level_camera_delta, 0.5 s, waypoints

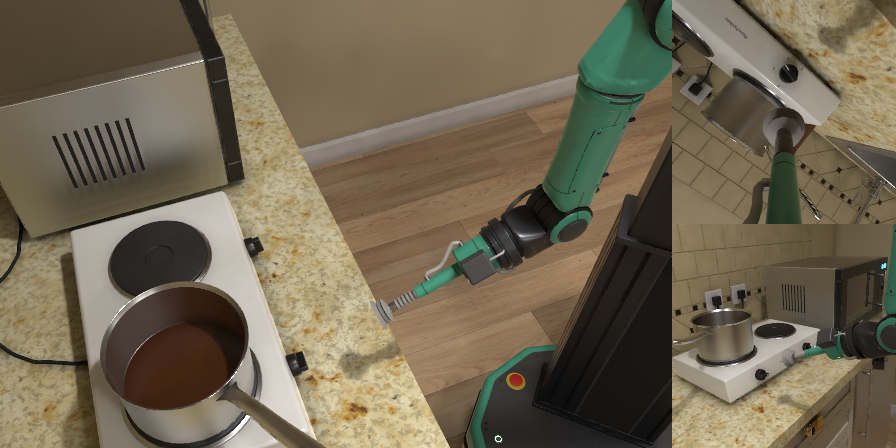R 48 780 497, -85 43 -30, 52 65 -56, 40. Camera 915, -1 76 65, 100 1 0

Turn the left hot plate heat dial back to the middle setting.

done
